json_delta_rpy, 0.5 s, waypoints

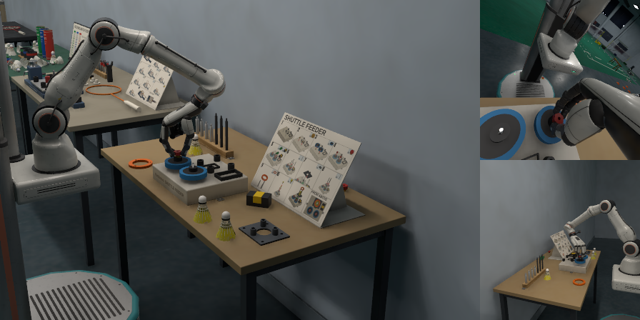R 474 -152 127, -1 -1 -100, -79 62 0, 19, tips 23 46 176, 34 86 178, 9 86 178, -14 61 80, -31 59 72. Base. Camera -449 -2086 875, 49 80 -35, 85 -53 0

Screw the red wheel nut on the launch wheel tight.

{"arm": {"position": {"x": 1.1, "y": 0.4, "z": 1.4}, "rotation": {"roll": 0.5, "pitch": -0.7, "yaw": -11.6}, "thumb": {"thumb_x": -0.5, "thumb_y": -1.4, "thumb_z": 0.0}, "index": {"index_x": 0.4, "index_y": 0.7, "index_z": -0.1}, "middle": {"middle_x": 0.2, "middle_y": 1.1, "middle_z": 0.1}, "ring": {"ring_x": -0.2, "ring_y": 0.4, "ring_z": -0.2}, "little": {"little_x": 0.8, "little_y": -0.6, "little_z": 0.7}}, "base": {"forward": 0.1, "left": 0.1, "turn_left": 0.0}}
